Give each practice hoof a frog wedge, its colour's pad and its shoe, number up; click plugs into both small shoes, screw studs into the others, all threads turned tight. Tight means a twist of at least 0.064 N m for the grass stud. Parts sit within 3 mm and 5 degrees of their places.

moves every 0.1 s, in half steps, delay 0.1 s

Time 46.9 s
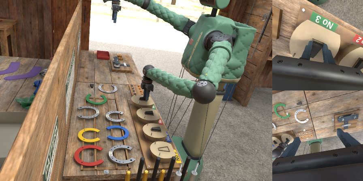C526 R464578700500600500480500598110e530542808 L545689597506600501537499407031e604610490

L504500501500500506500
L502498501
hold
hold
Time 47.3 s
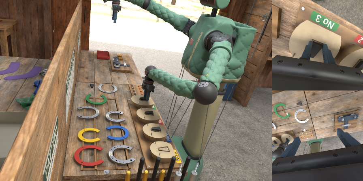C526 R465578700500600500480500598110e530542808 L545690598501600500537500407031e606611490

L502498501499500502512
hold
hold
hold
L497484503
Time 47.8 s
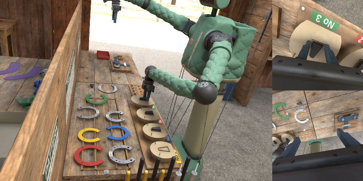C526 R465578700500600500480500598110e530542808 L545690598500600500537500407043e606611490

L489460506
L461454521500502500530e451486519
L421470542500504500500e416498544
L391486557500506500500e393510563
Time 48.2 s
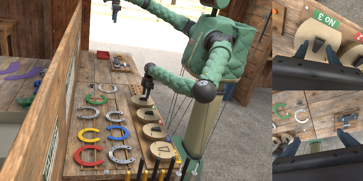C526 R465578700500600500480500598110e530542808 L541684599500600500537500407064e602609491

L381496565500506500500e391516573
L379500566500506500500e393516578
L382502563e401514581
L385508561499504502500
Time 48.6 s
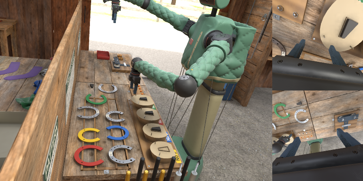C526 R464579700500600500480500598110e530541808 L517683612501600500533500405073e580611504

L385514561499506502500
L386518560501506503500
L381520560501506503500
L382520558499506502500
